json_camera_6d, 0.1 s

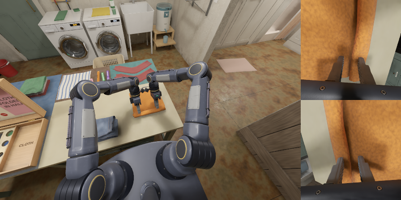R 49 45 828, 15 90 42, -24 -38 89, 28. L -85 80 805, 14 89 43, 24 39 -89, 28. Base. Head -16 56. Camera 1556, 0 -56 -83
{"right": {"position": [0.049, 0.045, 0.828], "rotation": [-0.960, 0.232, -0.160, -0.240, -0.380, 0.893], "gripper": 0.028}, "left": {"position": [-0.085, 0.080, 0.805], "rotation": [0.960, -0.230, 0.161, 0.242, 0.387, -0.890], "gripper": 0.028}, "base": [0.000, 0.000, 0.000], "head": [-0.282, 0.971]}

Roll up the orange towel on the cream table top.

{"right": {"position": [0.050, 0.050, 0.828], "rotation": [-0.959, 0.233, -0.159, -0.240, -0.379, 0.894], "gripper": 0.028}, "left": {"position": [-0.085, 0.085, 0.806], "rotation": [0.960, -0.229, 0.160, 0.241, 0.386, -0.891], "gripper": 0.028}, "base": [0.000, 0.000, 0.000], "head": [-0.282, 0.971]}
